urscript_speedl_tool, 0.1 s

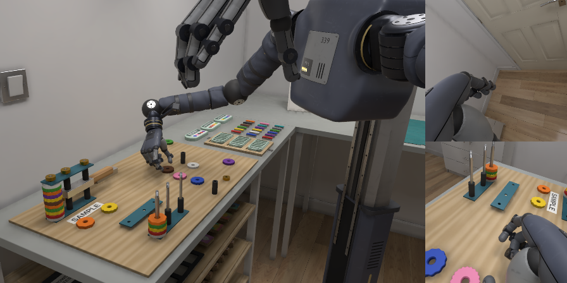R -135 514 1122, 45 88 -15, -30 -1 -95, 36, tips 15 12 111, 15 82 113, 6 44 74, -10 40 66, -22 39 59. L 33 61 380, 0 100 0, 96 0 29, 96, tips 15 12 123, 21 -106 124, 4 -106 125, -13 -107 122, -28 -104 102. Camera 1423, 1 35 94, 100 -4 0

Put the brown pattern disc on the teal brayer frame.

speedl(in_tool([-0.087, -0.144, 0.025, -0.10, 0.01, 0.16]), a=5) # right
rq_move(159) # right
set_thumb([0.000, 0.000, 0.000]) # right
set_index([0.000, 0.000, 0.000]) # right
set_middle([0.000, 0.000, 0.000]) # right
set_ring([0.000, 0.000, 0.000]) # right
set_little([0.000, 0.000, 0.000]) # right
speedl(in_tool([0.000, 0.000, 0.000, 0.00, 0.00, 0.00]), a=5) # left
rq_move(0) # left
set_thumb([0.000, 0.000, 0.000]) # left
set_index([0.000, 0.000, 0.000]) # left
set_middle([0.000, 0.000, 0.000]) # left
set_ring([0.000, 0.000, 0.000]) # left
set_little([0.000, 0.000, 0.000]) # left
